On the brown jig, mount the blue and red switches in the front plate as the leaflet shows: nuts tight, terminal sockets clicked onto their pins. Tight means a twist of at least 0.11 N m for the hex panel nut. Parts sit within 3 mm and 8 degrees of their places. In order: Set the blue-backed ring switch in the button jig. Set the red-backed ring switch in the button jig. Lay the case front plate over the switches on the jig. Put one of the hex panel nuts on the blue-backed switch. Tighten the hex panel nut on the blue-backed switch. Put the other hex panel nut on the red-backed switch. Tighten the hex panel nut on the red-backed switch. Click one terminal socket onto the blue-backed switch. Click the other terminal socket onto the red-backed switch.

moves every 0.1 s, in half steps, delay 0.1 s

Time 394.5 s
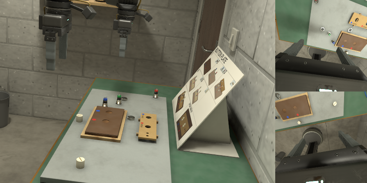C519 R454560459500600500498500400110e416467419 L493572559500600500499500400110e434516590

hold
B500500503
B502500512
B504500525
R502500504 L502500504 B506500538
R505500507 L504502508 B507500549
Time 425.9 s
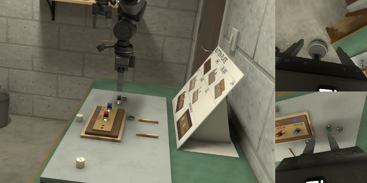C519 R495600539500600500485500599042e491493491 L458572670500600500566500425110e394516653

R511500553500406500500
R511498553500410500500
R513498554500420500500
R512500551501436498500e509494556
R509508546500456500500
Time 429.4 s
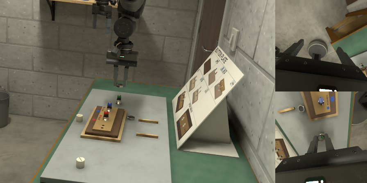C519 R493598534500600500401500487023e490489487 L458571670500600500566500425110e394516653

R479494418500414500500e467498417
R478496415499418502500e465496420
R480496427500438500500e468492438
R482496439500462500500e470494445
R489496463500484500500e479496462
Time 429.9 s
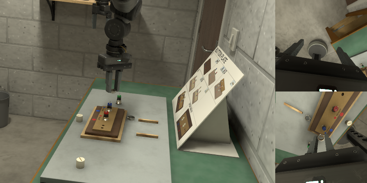C519 R488596515500600501424500435023e482488468 L458571670500600500566500425110e394516653

hold
hold
hold
hold
R500522500498498499500
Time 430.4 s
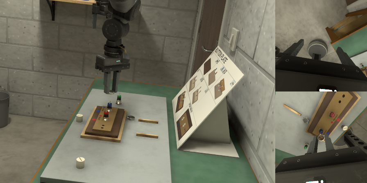C519 R487596513500600500426500433023e481488466 L458572670500600500566500425110e394516653

R501542498
R501556498e509528520
R502554501e504532514
R500544503e504526514
R500532500
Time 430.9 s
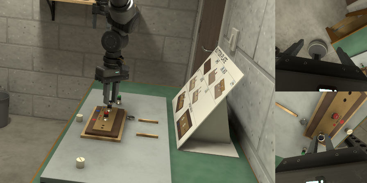C519 R488608513500600499426500432023e483494471 L458572670500600500566500425110e394516653

R500522500
R498518499
R500514500
R500514500
hold
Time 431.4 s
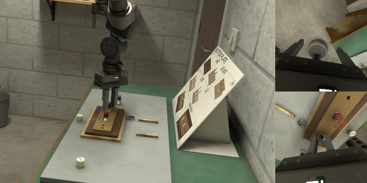C519 R487611513500600499426500432023e483496472 L458572670500600500566500425110e394516653

hold
hold
R503508500
R503514500500508500500
R503516500502546501500
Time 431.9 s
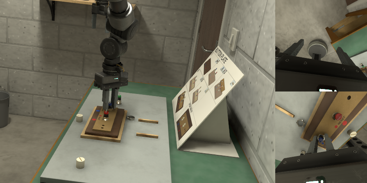C519 R487611513501600500425500434023e483496472 L458571670500600500566500425110e394516653

R503516500502588501500
R503516500502614501500
R503516500500620500500
R503514500500618500500e500508503
R503514500500620500500
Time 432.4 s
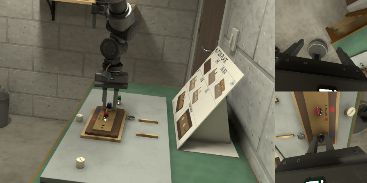C519 R487611513500600500401500514023e482497471 L458571670500600500566500425110e394516653

R503514500500620500500
R503514500500620500500
R503514500500620500500
R503514500500618500500
R503514500500620500500e500508503
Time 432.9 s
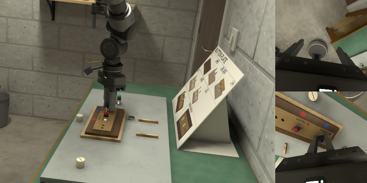C519 R487612513500600500458500591023e482499470 L458571670500600500566500425110e394516653

R503516500500620500500e500508503
R503516500500620500500e500508503
R503516500500620500500
R503516500500620500500
R503516500500620500500
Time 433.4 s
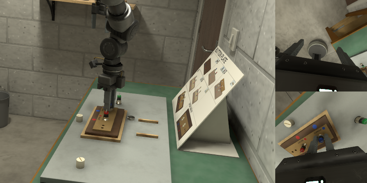C519 R487612513500600500554500584023e481500469 L458571670500600500566500425110e394516653

R503516500500620500500
R503516500500620500500
R503516500500620500500
R503516500500622500500e500506503
R503516500502620501500
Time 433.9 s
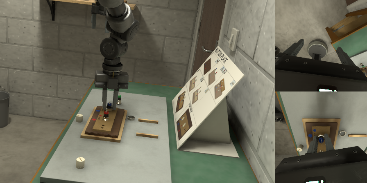C519 R487612513500600499600500498023e480501468 L458571670500600500566500425110e394516653

R503516500502620501500
R503516500500620500500
R503516500500620500500
R503516500500620500500
R501514498500614500500e500506503
